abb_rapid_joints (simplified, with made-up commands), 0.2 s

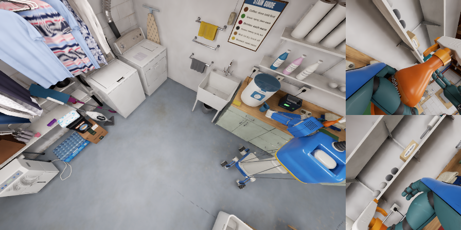R joints 18 46 -19 130 -139 26 -70, 532 -56 1296, 16 98 8, 99 -16 -5, 77, tips 15 1 124, 21 92 125, 4 93 125. L joints 18 51 -35 121 45 -9 98, 522 32 1197, 5 -100 0, -100 -5 1, 62, tips 14 -9 125, 21 -92 126, 4 -81 125. Torso joints 769. Base. Camera -1177 547 2350, 27 40 -88, 84 -55 1
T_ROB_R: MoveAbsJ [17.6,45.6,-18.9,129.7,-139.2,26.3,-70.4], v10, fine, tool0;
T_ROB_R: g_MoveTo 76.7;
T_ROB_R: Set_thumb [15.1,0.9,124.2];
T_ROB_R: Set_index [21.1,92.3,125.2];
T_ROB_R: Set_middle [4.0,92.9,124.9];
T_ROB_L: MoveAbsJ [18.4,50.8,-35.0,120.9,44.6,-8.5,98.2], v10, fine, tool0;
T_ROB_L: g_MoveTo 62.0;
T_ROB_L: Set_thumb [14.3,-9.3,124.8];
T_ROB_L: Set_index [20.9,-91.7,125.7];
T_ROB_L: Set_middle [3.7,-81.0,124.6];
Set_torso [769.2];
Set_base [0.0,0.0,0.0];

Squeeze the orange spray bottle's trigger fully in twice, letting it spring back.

T_ROB_R: MoveAbsJ [17.7,45.3,-18.9,129.7,-139.5,26.5,-70.4], v10, fine, tool0;
T_ROB_R: g_MoveTo 76.6;
T_ROB_R: Set_thumb [15.1,0.8,124.3];
T_ROB_R: Set_middle [4.1,92.9,124.9];
T_ROB_L: MoveAbsJ [18.3,50.9,-34.9,121.2,44.6,-8.8,98.2], v20, fine, tool0;
T_ROB_L: g_MoveTo 46.5;
T_ROB_L: Set_thumb [18.5,-33.4,122.7];
T_ROB_L: Set_index [20.5,-72.7,126.6];
T_ROB_L: Set_middle [3.8,-76.8,123.5];
